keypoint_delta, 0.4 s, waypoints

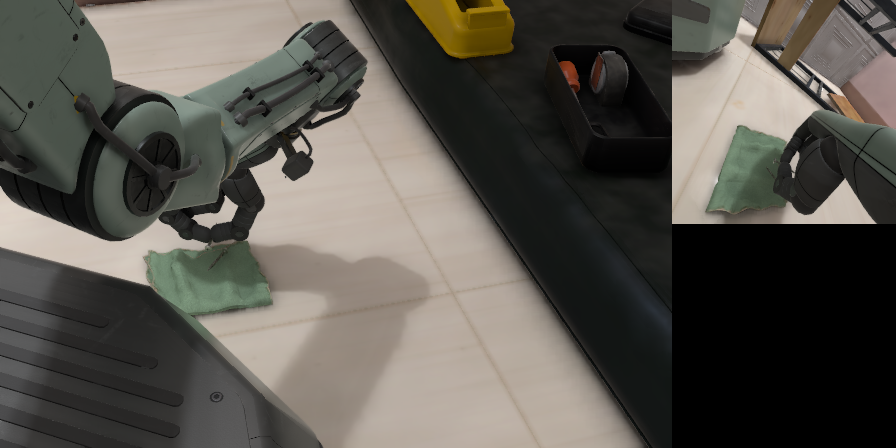R -124 646 764, 0 100 1, -99 0 11, 0, tips 22 47 128, 25 63 130, 9 54 75, -14 51 68. Camera 684, 2 63 78, 100 -3 0

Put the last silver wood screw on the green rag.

R513527472504499499495499494t501505497i501495497m500500501r500500500
